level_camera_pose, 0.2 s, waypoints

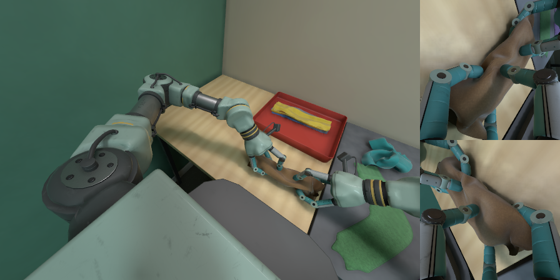R 299 455 185, -58 70 42, 57 71 -41, 35, tips 0 -27 143, 21 13 143, -22 12 143. L 223 454 246, 57 70 -42, 57 -71 -41, 30, tips 0 25 143, 18 -9 142, -20 -11 143. Base. Camera 481, 0 77 64, 100 0 0
R575614296442570542557571459035t500500500i500500500m500500500 L556614312557570458557429459030t500500500i500500500m500500500 B500500500

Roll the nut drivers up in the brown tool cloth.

R575614296442570542557571459063t500486504i514507504m487509505 L556614311557571458557429459067t500517504i518488506m483488505
